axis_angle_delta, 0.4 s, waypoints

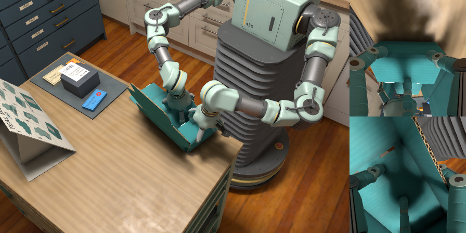R 482 -53 23, -24 -9 -97, -42 91 2, 80, tips 0 -54 146, 41 19 147, -42 14 142. L 536 99 92, -6 -24 -97, 89 43 -16, 77, tips 0 45 146, 45 -22 147, -38 -23 146. Base. Camera 1103 551 1031, -44 -46 -77, -71 70 -1

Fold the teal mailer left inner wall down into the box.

right position: -0.2 -0.4 -1.1; rotation: -0.66 0.75 -0.05 2.2; gripper: 7.6; index: -0.6 -0.3 -0.1; middle: -0.2 0.1 0.4
left position: 0.1 -0.1 -1.0; rotation: -0.01 0.98 -0.20 17.1; gripper: 7.6; thumb: 0.0 0.0 0.2; index: -0.4 -0.1 -0.1; middle: -0.1 0.0 0.0
base: 0.0 0.0 0.0
